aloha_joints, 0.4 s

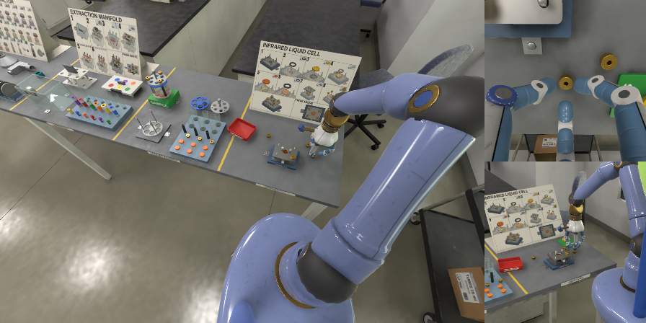R joints 28 37 28 105 -23 44 49, 514 -52 44, -1 1 -100, 80 -60 -1, 25, tips 0 -20 147, 18 10 146, -17 10 147. Torso joints 529. Base. Camera 8 163 703, 52 10 -85, 18 -98 0
[0.493, 0.640, 0.487, 1.833, -0.402, 0.775, 0.855, 0.17, 0.000, -0.020, 0.147, 0.018, 0.010, 0.146, -0.017, 0.010, 0.147, 0.529, 0.000, 0.000, 0.000]

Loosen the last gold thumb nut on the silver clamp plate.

[0.505, 0.580, 0.505, 1.819, -0.355, 0.841, 0.856, 0.09, 0.000, -0.015, 0.147, 0.013, 0.008, 0.146, -0.012, 0.007, 0.147, 0.529, 0.000, 0.000, 0.000]
